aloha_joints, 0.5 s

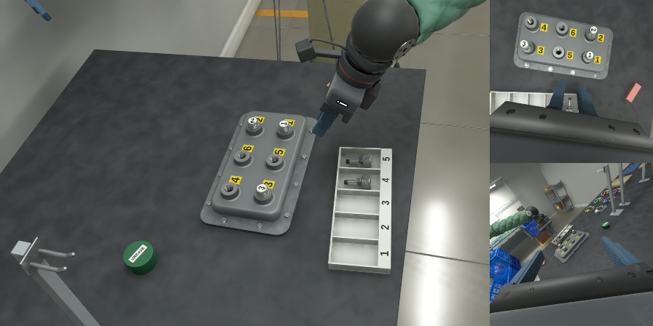R joints 18 24 2 103 -96 71 -34, 814 -270 286, 47 84 -27, 80 -54 -27, 110. L joints 58 41 -70 82 -93 67 -57, 873 202 110, 3 -44 -90, -100 -1 -3, 23. Torso joints 835. Camera 1468 388 718, -58 -34 -74, -35 92 -15
[1.012, 0.712, -1.223, 1.426, -1.622, 1.178, -1.000, 0.21, 0.311, 0.413, 0.032, 1.797, -1.682, 1.237, -0.591, 1.00, 0.835]

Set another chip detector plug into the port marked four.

[0.869, 0.771, -1.044, 1.246, -1.316, 1.096, -1.300, 0.21, 0.311, 0.412, 0.032, 1.795, -1.682, 1.237, -0.591, 1.00, 0.835]
